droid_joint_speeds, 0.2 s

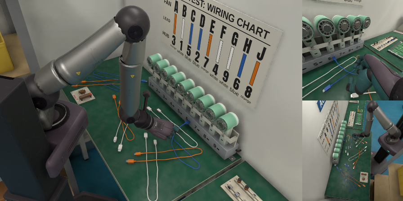R joints 64 57 3 127 2 -51 42, 299 -367 71, 52 -7 -85, -12 -99 1, 16, tips 17 25 107, 17 69 107, 6 44 74, -10 41 66, -22 39 59. Torso joints 780. Base. Camera -459 -472 901, 73 17 -66, 24 -97 1

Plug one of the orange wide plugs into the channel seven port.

[0.61, 0.01, -0.28, -0.09, -2.09, 0.11, -0.05, 0.83, 0.000, 0.000, 0.000, 0.000, 0.000, 0.000, 0.000, 0.000, 0.000, 0.000, 0.000, 0.000, 0.000, 0.000, 0.000, 0.005, 0.000, 0.000, 0.00]
